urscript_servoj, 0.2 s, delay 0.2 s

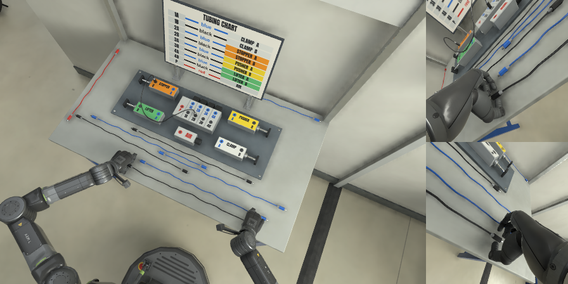R joints 61 55 -65 116 38 -78 58, 500 -247 822, 0 -9 -100, 100 -3 0, 16, tips 17 25 107, 17 68 108, 6 43 74, -10 40 66, -21 39 59. L joints 70 71 -76 109 50 -55 42, 506 351 816, 1 8 -100, -100 9 0, 12, tips 17 -27 106, 18 -66 107, 6 -44 74, -10 -40 66, -21 -40 59. Torso joints 231. Base. Camera 327 -152 2094, 33 15 -93, 42 -91 0
servoj([1.0692, 0.9646, -1.1301, 2.0269, 0.6548, -1.3655, 1.0101]) # right
rq_move(214) # right
set_thumb([0.017, 0.025, 0.107]) # right
set_index([0.017, 0.068, 0.108]) # right
set_middle([0.006, 0.043, 0.074]) # right
set_ring([-0.010, 0.040, 0.066]) # right
set_little([-0.021, 0.039, 0.059]) # right
servoj([1.2146, 1.2427, -1.3316, 1.9093, 0.8790, -0.9614, 0.7356]) # left
rq_move(223) # left
set_thumb([0.017, -0.027, 0.106]) # left
set_index([0.018, -0.066, 0.107]) # left
set_middle([0.006, -0.044, 0.074]) # left
set_ring([-0.010, -0.040, 0.066]) # left
set_little([-0.021, -0.040, 0.059]) # left
set_torso([0.231])
set_base([0.000, 0.000, 0.0000])

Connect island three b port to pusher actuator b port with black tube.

servoj([1.0531, 0.9628, -1.1359, 2.0179, 0.6401, -1.3497, 1.0101]) # right
rq_move(213) # right
set_index([0.017, 0.069, 0.108]) # right
servoj([1.2108, 1.2434, -1.3336, 1.9089, 0.8801, -0.9532, 0.7282]) # left
rq_move(220) # left
set_thumb([0.017, -0.028, 0.106]) # left
set_index([0.017, -0.067, 0.108]) # left
